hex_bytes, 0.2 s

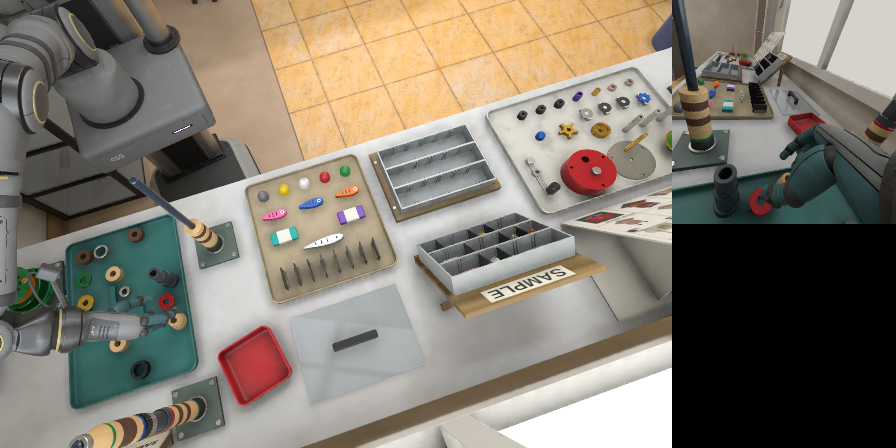R -342 597 82, 19 86 47, 93 0 -37, 25, tips 12 13 105, 12 65 106, 5 37 62. Base. Camera 1419, -5 93 35, 100 6 0

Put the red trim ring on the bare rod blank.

7BE7AF7F78118047DAB1B800800800800800800800800800800800800
